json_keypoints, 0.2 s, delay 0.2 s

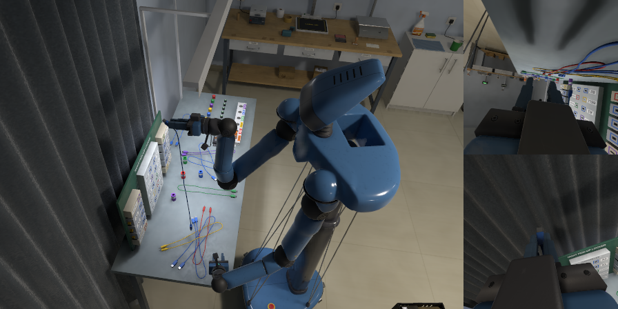R 601 -131 791, 95 -29 -9, -30 -93 -23, 15. L 427 81 71, -7 -86 -50, 100 -8 0, 32. Base. Camera 547 936 1686, -13 -69 -71, -99 13 5
{"right": {"points": [486.6, -97.1, 801.8, 606.3, -115.4, 794.7, 595.9, -147.6, 786.9]}, "left": {"points": [436.2, 184.2, 131.2, 453.2, 78.6, 71.0, 401.4, 83.0, 71.1]}, "base": [0.0, 0.0, 0.000]}

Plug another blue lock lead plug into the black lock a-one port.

{"right": {"points": [509.2, -44.2, 775.5, 596.6, -124.8, 756.4, 581.7, -138.0, 754.3]}, "left": {"points": [437.8, 181.1, 133.6, 457.9, 75.2, 74.7, 406.0, 78.3, 74.5]}, "base": [-0.1, 0.0, 0.000]}
